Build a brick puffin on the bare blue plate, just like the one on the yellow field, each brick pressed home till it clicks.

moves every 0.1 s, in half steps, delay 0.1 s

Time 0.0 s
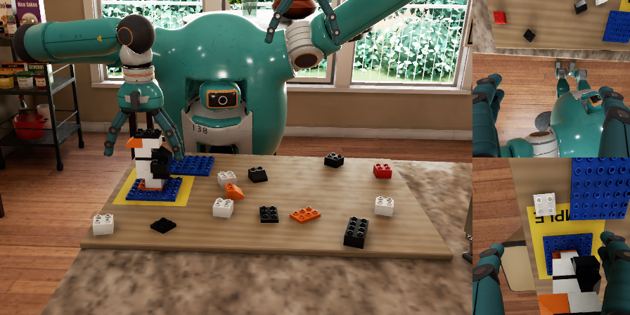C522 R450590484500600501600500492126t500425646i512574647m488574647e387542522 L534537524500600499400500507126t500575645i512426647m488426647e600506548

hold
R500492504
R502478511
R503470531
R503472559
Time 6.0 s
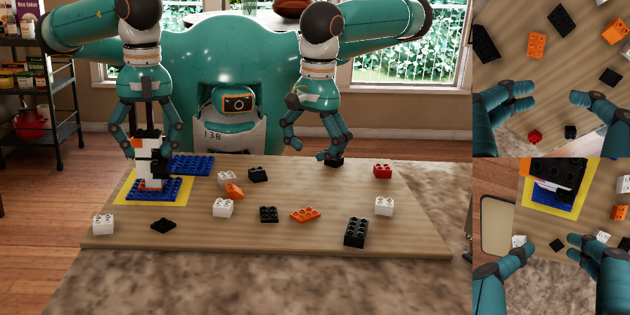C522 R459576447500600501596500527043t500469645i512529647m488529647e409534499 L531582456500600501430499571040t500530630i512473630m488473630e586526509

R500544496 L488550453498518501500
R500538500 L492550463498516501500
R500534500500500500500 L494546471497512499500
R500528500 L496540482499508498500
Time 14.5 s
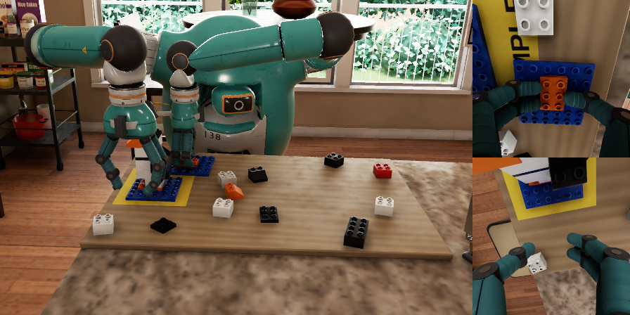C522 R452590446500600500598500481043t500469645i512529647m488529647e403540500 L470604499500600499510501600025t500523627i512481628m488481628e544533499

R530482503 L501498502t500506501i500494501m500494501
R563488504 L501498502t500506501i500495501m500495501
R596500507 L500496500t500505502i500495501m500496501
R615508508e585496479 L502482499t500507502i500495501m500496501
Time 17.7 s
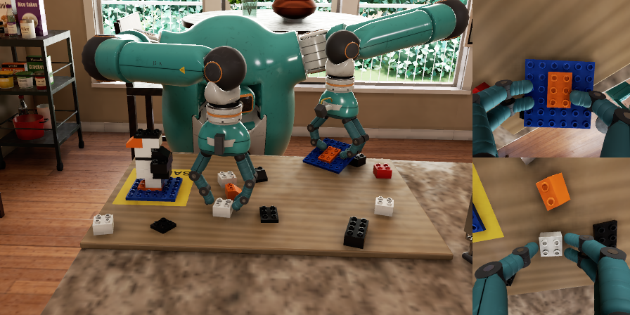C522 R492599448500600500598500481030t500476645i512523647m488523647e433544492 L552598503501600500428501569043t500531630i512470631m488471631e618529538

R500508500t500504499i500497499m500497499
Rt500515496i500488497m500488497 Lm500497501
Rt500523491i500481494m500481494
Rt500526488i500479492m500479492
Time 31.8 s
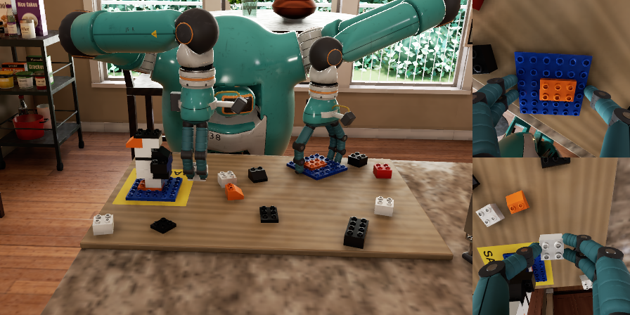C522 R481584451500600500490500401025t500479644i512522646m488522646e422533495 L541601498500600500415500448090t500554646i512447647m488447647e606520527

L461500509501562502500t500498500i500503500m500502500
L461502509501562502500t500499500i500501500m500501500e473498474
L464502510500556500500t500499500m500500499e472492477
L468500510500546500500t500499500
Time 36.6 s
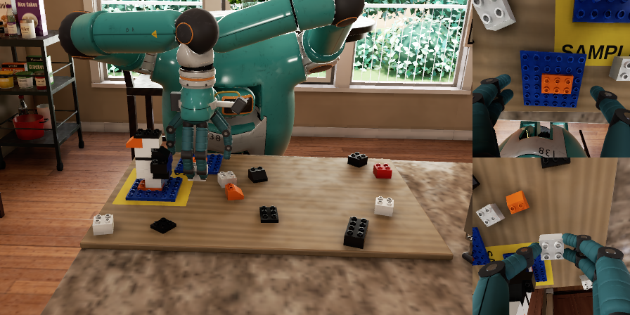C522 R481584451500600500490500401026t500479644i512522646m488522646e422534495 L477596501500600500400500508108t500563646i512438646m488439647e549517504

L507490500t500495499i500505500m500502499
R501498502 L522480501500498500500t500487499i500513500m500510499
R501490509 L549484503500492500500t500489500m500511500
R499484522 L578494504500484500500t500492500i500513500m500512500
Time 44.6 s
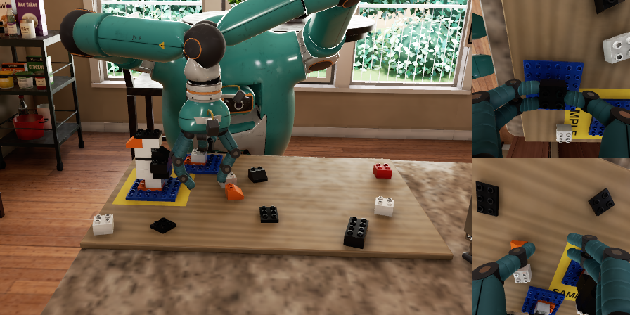C522 R483591453500600500404500471043t500469645i512529646m488529647e423533496 L481595501498600499491499400026t500523629i512480630m488480630e552509509

L499504498
L500506500
L500508500501500497500
L498510501500500493500
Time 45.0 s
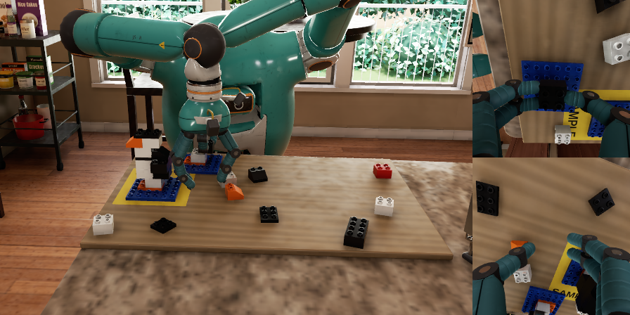C522 R483591453500600500404500471043t500469645i512529646m488529647e423533496 L481595501498600499492499400026t500523629i512480630m488480630e552509509

R500500500 L498510501499500491500
L497510499499500491500
L498510501
L500512500
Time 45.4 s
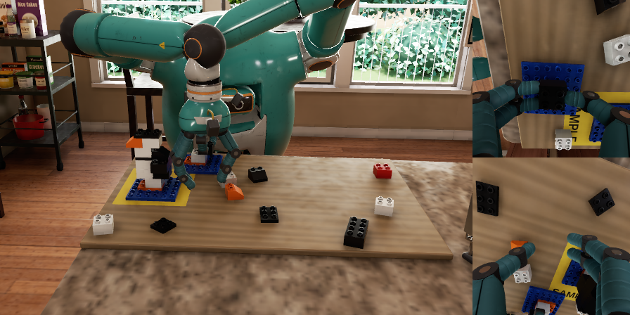C522 R483591453500600500404500471043t500469645i512529646m488529647e423533496 L481596501503600499492499400026t500523628i512480630m488480630e548509509

L500512500t500490496m500508497
Li500509497m500509497
Lt500489496
hold
L500510500t500492498i500507498m500507498
L500508500501500502500t500497499i500503499m500503499
L500504500502500503500t500501500i500499500m500499500
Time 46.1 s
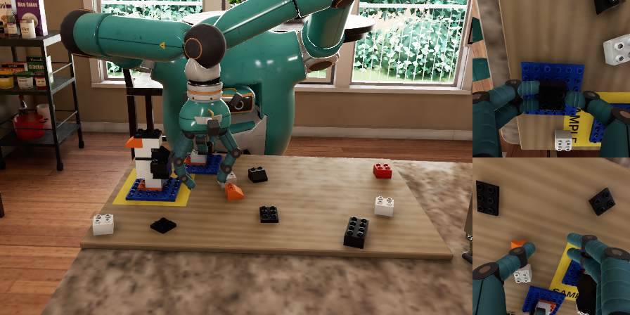C522 R483591453500600500404500471043t500469645i512529646m488529647e423533496 L480597501503600498492499400026t500523628i512480630m488480629e548509509

L502502499502500503500t500502500i500498500m500498500
Lt500503500i500497500m500497500
L500500500499500503500t500504501i500497500m500497500
L501494502t500503500i500497500
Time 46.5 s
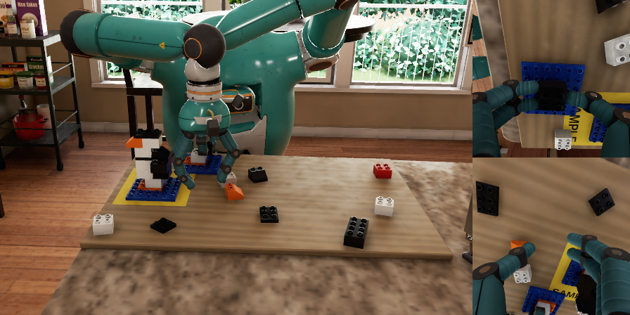C522 R483591453500600500404500471043t500469645i512529646m488529647e423533496 L481597501501600499492499400032t500526628i512477630m488477629e549510508

L501476502t500508504i500488505m500489505
L504458495t500511511i500481516m500481517
L522446475500504500500t500517516i500483515m500482515
L543442451502506499500i500490509
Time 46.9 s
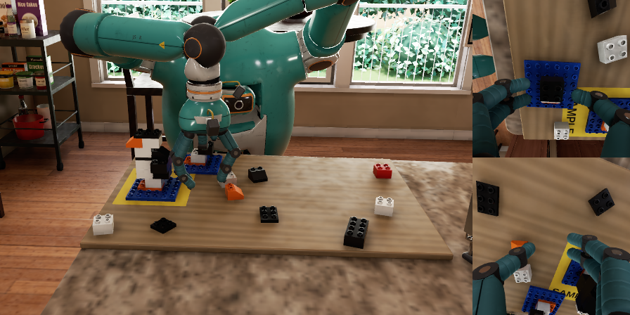C522 R483591453500600500404500471043t500469645i512529646m488529647e423533496 L481590500500600499491499400058t500537636i512461641m488462642e551508510

L564462428502508499500i500496503m500496503
L579488414500510500500
L586506406500510500500e558526495
R501498502 L586512406500510500500
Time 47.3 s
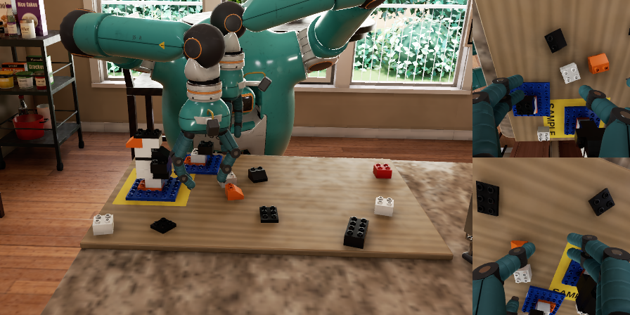C522 R483591453500600500404500471043t500469645i512529646m488529647e423533496 L496584484500600499485499401076t500547646i512454647m488455647e563509510

R502488508 L584514407500512500500
R506482517e500482504 L584514407500512500500
R516490542e492482507 L584516407500512500500
R524502567e490486506 L584516407498512501500
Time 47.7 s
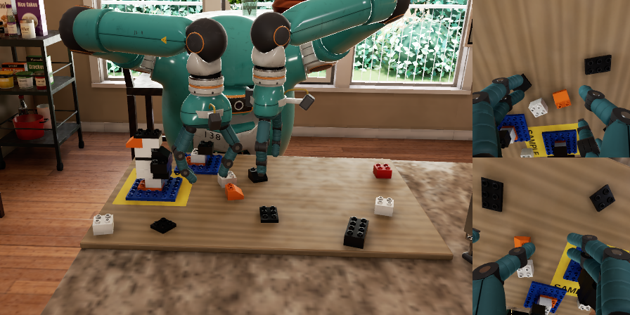C522 R485588458500600500404500471043t500469645i512529646m488529647e422530496 L516587461500600500476500403075t500547645i512454647m488455647e574518507

R527512579e490494503 L584514407498512501500
R528514581e493492504 L582512408497510499500
R524520570502500499500e498498501 L581518411499510498500
R521516553e503498501 L577512411497510499500
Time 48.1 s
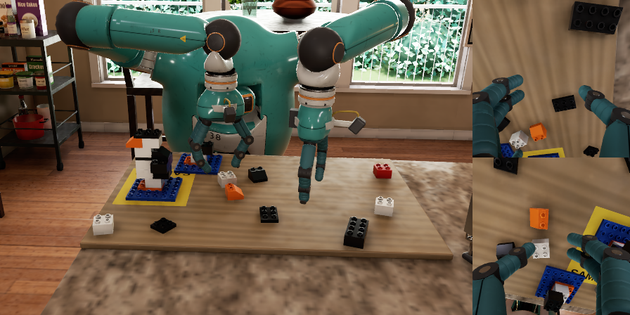C522 R490591473500600499404500471043t500469645i512529646m488529647e421529497 L532590443500600500469500405075t500547645i512454647m488455647e575525505

R512522535 L567520422500508500500
R505518516 L555518436
R500514504 L534522460499504498500
L517520478497502499500
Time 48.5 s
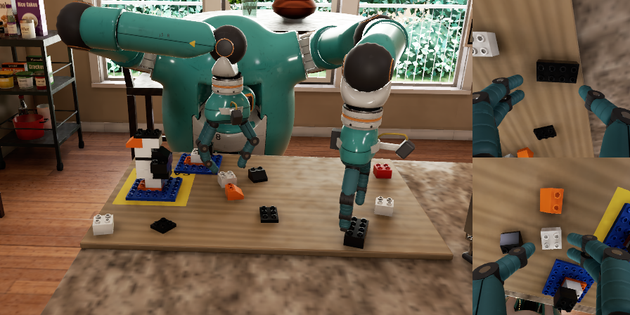C522 R493595479500600500404500471043t500469645i512529646m488529647e421529497 L546593428500600501465501406075t500547645i512454647m488455647e568535500

L506512491
hold
R500500500
hold
R500502500
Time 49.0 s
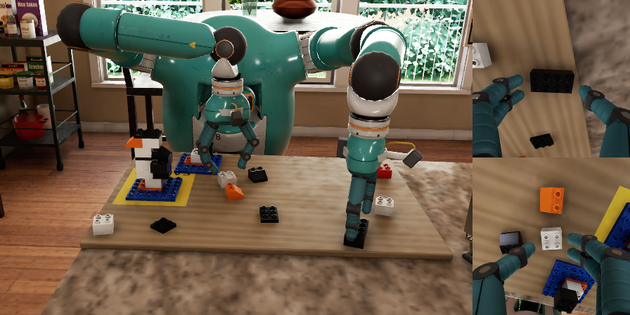C522 R493595479500600500404500471043t500469645i512529646m488529647e421530497 L547595426500600500464500407075t500547645i512454647m488455647e566537499

R500514500
R501526497500498500500t500503500i500496500m500496500
R501528497t500511500i500489500m500489500
R499520498t500503500i500499500m500499500
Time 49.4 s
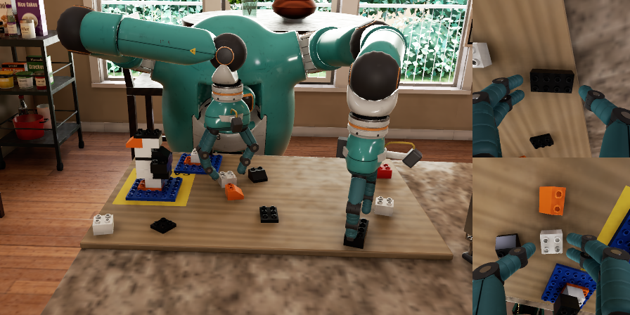C522 R493598479500600500404500471039t500471645i512527646m488527647e421531496 L547595426500600500464500407075t500547645i512454647m488455647e566537499

R500512500t500507499i500494499m500494499
Rt500516495i500488496m500487496
R500502500t500525490i500479493m500479493
Rt500524489i500480493m500480493
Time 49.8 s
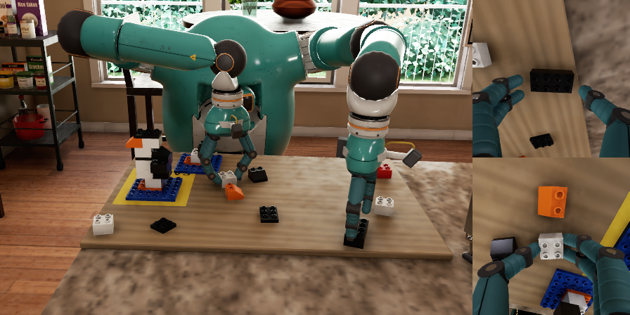C522 R493601479500600500404500471027t500478645i512522646m488522646e421533496 L547595426500600500464500407075t500547645i512454647m488455647e566537499

Rt500524489i500480493m500480493
hold
R500498500
R500482500
R499462503500496500500
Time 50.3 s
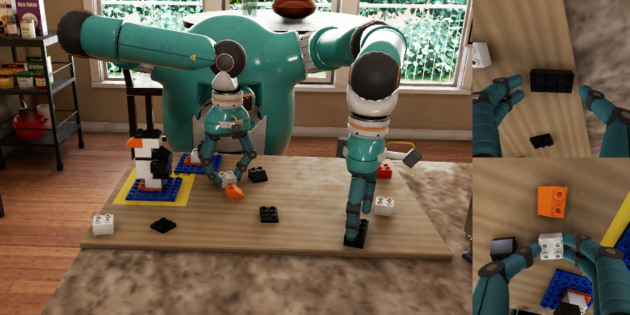C522 R493601479500600500404500471025t500479644i512521646m488521646e421533496 L547595426500600500464500407075t500547645i512454647m488455647e566537499

R491442512500478500500
R481432523500454500500
R468442536500438500500e459472518 L500500500
R458460547500432500500e453480519
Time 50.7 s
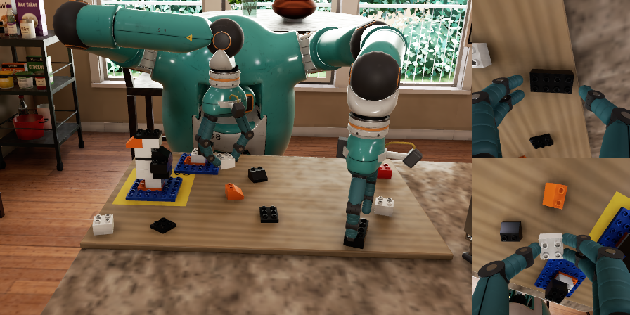C522 R491589481501600500411500455025t500479644i512521646m488521646e418528498 L547595426500600500464500407075t500547645i512454647m488455647e566537499

R454474551500428500500
R453484554500426500500
R452494555501428502500
R452500555501430502500
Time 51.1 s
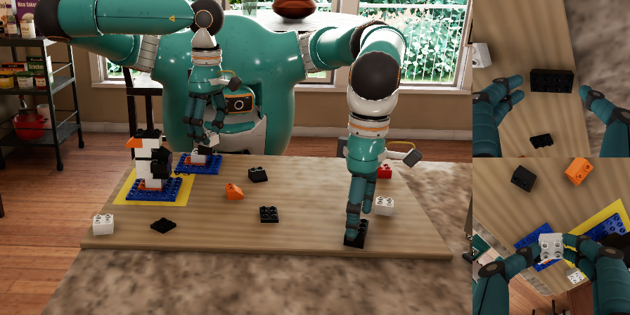C522 R481583492501600499446500416025t500479644i512521646m488521646e407526502 L547595426500600500464500407075t500547645i512454647m488455647e566537499

R458518547503440501500
R468534536503454501500
R483538518500476500500
R496530505500492500500
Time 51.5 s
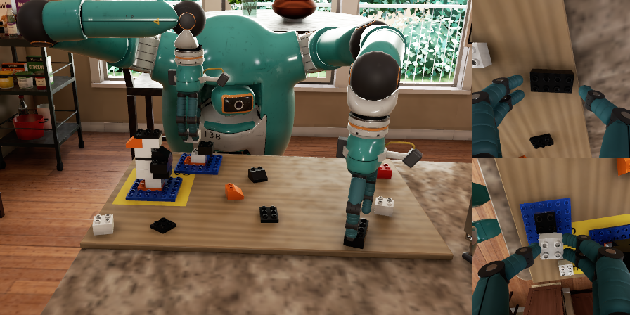C522 R472587503501600500490500401025t500479644i512521646m488521646e397531505 L547595426500600500464500407075t500547645i512454647m488455647e566537499

R501516502
hold
R500500500
hold
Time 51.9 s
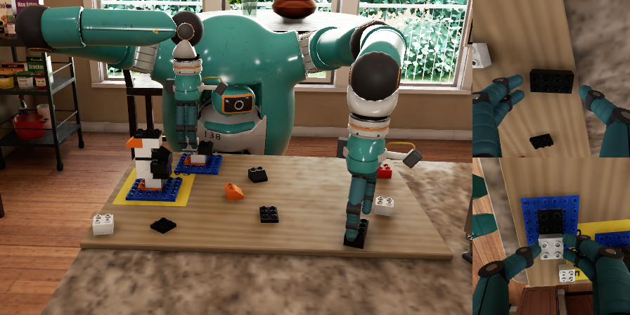C522 R472590503501600500491500400025t500479644i512521646m488521646e397532504 L547595426500600500464500407075t500547645i512454647m488455647e566537499

R502502499
R502504499
R502508499498502501500
R502506499
R503504501e503492501
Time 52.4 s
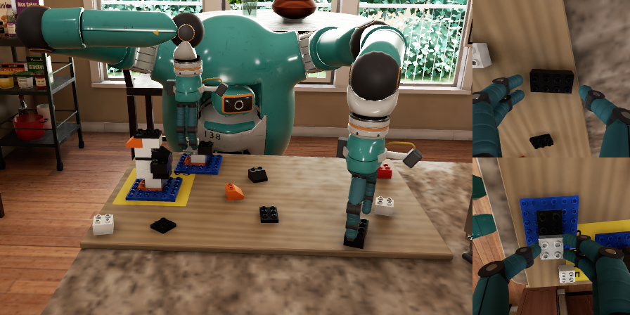C522 R472591503501600500490500400025t500479644i512521646m488521646e398532504 L547595426500600500464500407075t500547645i512454647m488455647e566537499

R502504499e501492502
R500506500e504500500
R502506499500500504500
R504508500502500511500
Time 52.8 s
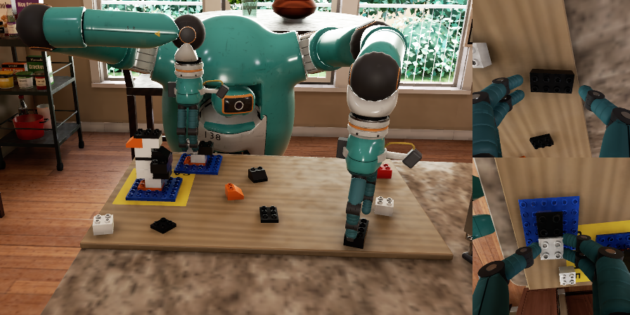C522 R472592503501600500490500400025t500479644i512521646m488521646e398531504 L547595426500600500464500407075t500547645i512454647m488455647e566537499

R504510500500500512500
R503510501501500509500
R502512499
hold
